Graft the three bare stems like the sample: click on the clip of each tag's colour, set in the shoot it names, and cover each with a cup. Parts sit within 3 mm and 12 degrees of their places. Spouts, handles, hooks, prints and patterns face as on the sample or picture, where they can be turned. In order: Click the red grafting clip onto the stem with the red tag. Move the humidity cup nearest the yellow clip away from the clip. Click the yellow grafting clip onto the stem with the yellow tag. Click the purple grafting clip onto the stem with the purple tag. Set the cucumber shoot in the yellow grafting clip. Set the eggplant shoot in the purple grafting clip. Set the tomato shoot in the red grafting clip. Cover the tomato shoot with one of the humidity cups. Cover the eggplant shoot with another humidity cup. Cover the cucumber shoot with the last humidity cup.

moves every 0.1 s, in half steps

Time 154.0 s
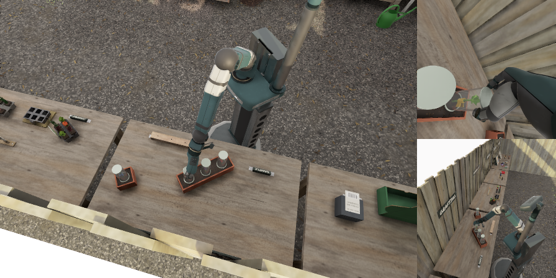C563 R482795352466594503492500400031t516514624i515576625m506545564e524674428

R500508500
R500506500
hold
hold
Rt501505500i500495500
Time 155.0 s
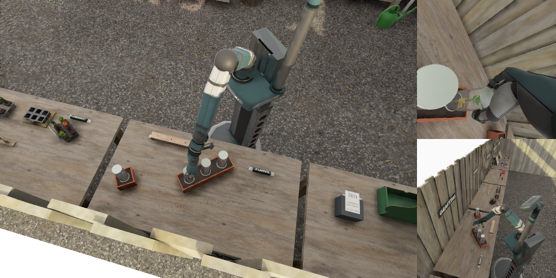C563 R482796352466594503492500400038t515510624i515581625m506545564e524675427

Rt500495500i500507500m500499507
Rt500498500m500499507
R500498500m500500505
R500492500m500500503
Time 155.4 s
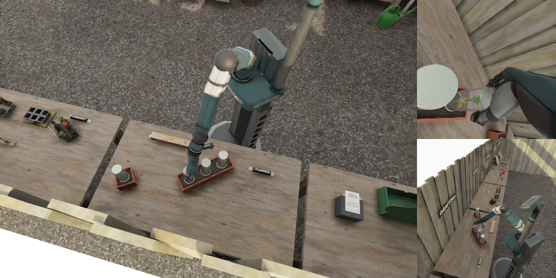C563 R482795352466594503492500400044t515507624i515587625m506544572e524675427

R502484501m500500502
R502470501
R500460500m500500501
R500460500
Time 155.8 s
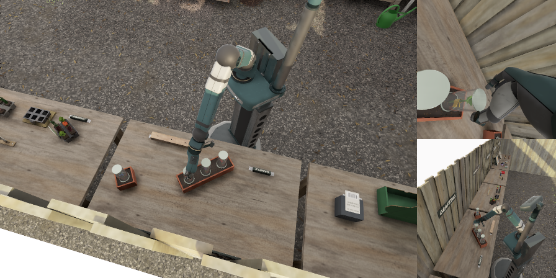C563 R482789352466594503492500400044t515507624i515587625m506543574e526672429

R499470502
R500482500
R498492499
hold
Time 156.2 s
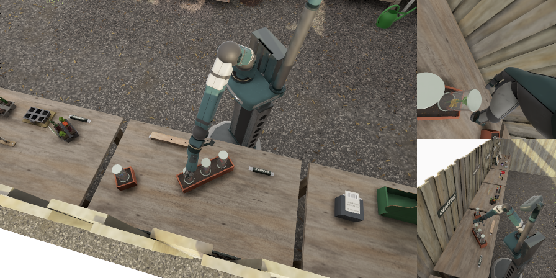C563 R482786352466594503492500400044t515507624i515587625m506543574e527669431

hold
hold
R510492516t500488500i500512500
R519482534t500482499i500516499
R529472553t500484499i500516498
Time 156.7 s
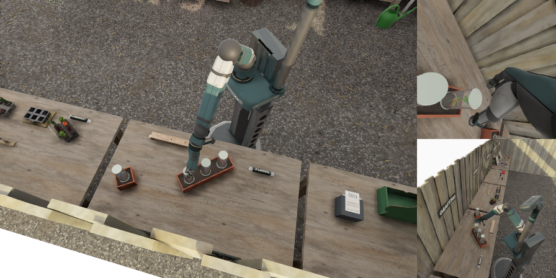C563 R483784355466594503492500400060t515496624i515598626m506543574e528667434

R535466564
R540462572500500500500
R541460574
R536466567
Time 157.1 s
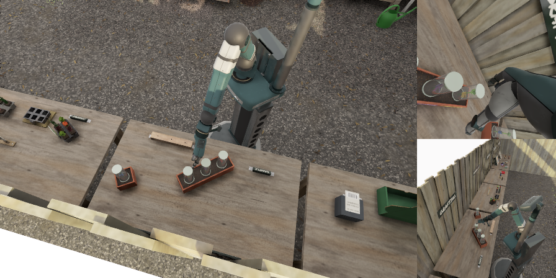C563 R491776369466594502492499400072t515488623i515606624m506543574e534657445

R529476555
R518488536
R512494521
R506498510
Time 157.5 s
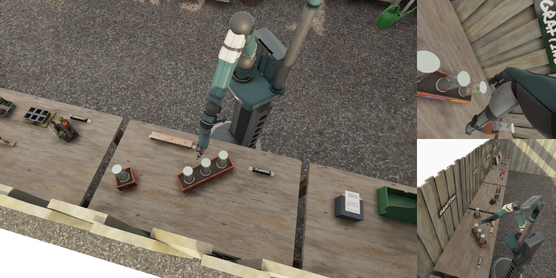C563 R496773378466594503492500400072t515488623i515606624m506543574e538652452

hold
hold
R499502502
hold
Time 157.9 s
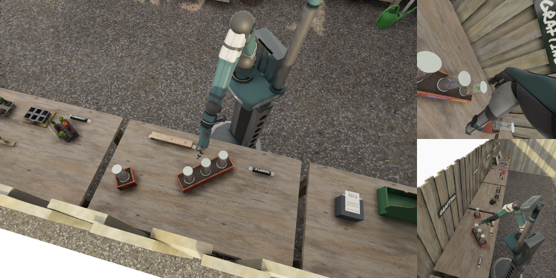C563 R496773378466594503492500400072t515488623i515606624m506543574e539652453

hold
hold
hold
hold
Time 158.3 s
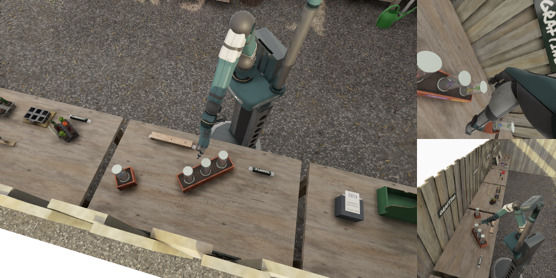C563 R496773378466594503492500400072t515488623i515606624m506543574e539652453

hold
hold
hold
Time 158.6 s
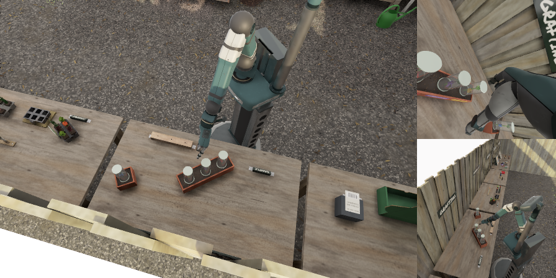C563 R496773378466594503492500400072t515488623i515606624m506543574e539652453

hold
hold
hold
hold
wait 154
done
